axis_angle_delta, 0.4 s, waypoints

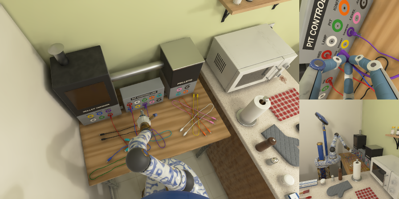R 545 67 146, 76 -11 -64, -64 9 -77, 7, tips 0 -16 146, 9 3 147, -8 3 147. Base. Camera 9 180 1335, 47 -15 -87, -32 -95 -1

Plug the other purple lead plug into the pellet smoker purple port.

position: 1.4 14.5 0.1; rotation: -0.02 -0.05 1.00 5.6; gripper: 0.0; thumb: 0.0 -0.1 -0.1; index: -1.2 -0.1 -0.5; middle: 1.2 -0.1 -0.6
base: 0.0 0.0 0.0
